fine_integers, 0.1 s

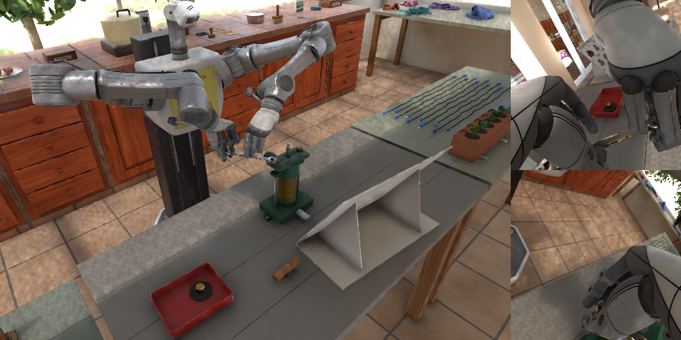R 518 -145 202, 16 7 -98, -44 90 0, 5, tips 17 40 135, 26 61 135, 7 61 135, -11 44 72. L 587 -108 216, -4 -32 -95, -54 80 -25, 10, tips 17 -32 122, 18 -68 124, 7 -48 74, -11 -45 67. Base. Camera 1269 -652 765, -63 53 -57, 65 76 -3
51754,-14499,20204,-6638,28961,525,532,1671,3969,13466,2592,6108,13512,695,6133,13521,-1098,4380,7151,58701,-10830,21576,8303,-28573,4505,1005,1661,-3205,12236,1803,-6843,12379,683,-4817,7443,-1072,-4476,6727,0,0,0

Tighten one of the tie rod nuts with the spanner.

51741,-14478,20220,-6637,28959,532,488,1651,3935,13446,2599,6128,13518,720,6152,13574,-1096,4380,7162,58690,-10845,21533,8254,-28598,4346,886,1627,-3247,12231,1806,-6855,12372,675,-4751,7840,-1071,-4381,7018,0,6,0
